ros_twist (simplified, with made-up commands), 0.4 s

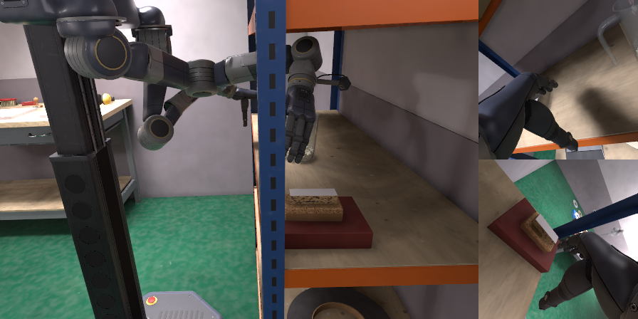R 480 -212 133, -31 -6 -95, 0 -100 7, 96, tips 15 -11 123, 21 102 125, 4 105 126, -13 105 122, -27 99 105. L 424 293 89, 33 9 -94, -91 -24 -34, 96, tips 15 12 123, 21 -106 124, 4 -106 125, -13 -107 122, -28 -104 102. Camera 384 -884 376, -3 93 -36, 100 2 -5

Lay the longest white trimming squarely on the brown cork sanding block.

right_twist: {linear: {x: -0.028, y: 0.109, z: 0.006}, angular: {x: 0.00, y: 0.00, z: 0.00}}
right_gripper: {position: 0.096}
right_thumb: {thumb_x: 0.000, thumb_y: -0.003, thumb_z: 0.000}
right_index: {index_x: 0.000, index_y: 0.011, index_z: -0.002}
right_middle: {middle_x: 0.000, middle_y: 0.000, middle_z: 0.000}
right_ring: {ring_x: 0.000, ring_y: 0.003, ring_z: 0.001}
right_little: {little_x: -0.001, little_y: 0.004, little_z: -0.002}
left_twist: {linear: {x: 0.000, y: 0.001, z: 0.000}, angular: {x: 0.00, y: 0.00, z: 0.00}}
left_gripper: {position: 0.096}
left_thumb: {thumb_x: 0.000, thumb_y: 0.000, thumb_z: 0.000}
left_index: {index_x: 0.000, index_y: 0.000, index_z: 0.000}
left_middle: {middle_x: 0.000, middle_y: 0.000, middle_z: 0.000}
left_ring: {ring_x: 0.000, ring_y: 0.000, ring_z: 0.000}
left_little: {little_x: 0.000, little_y: 0.000, little_z: 0.000}
